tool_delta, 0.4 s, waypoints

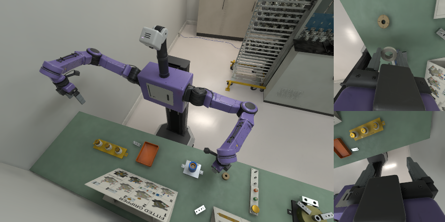R -577 632 568, 0 100 0, -89 0 47, 94. L 228 889 229, 1 100 -1, -72 0 -69, 45. Base. Camera 1021, -5 81 58, 100 7 0

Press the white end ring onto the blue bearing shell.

R500500500 L411564501500499511491 B500500500
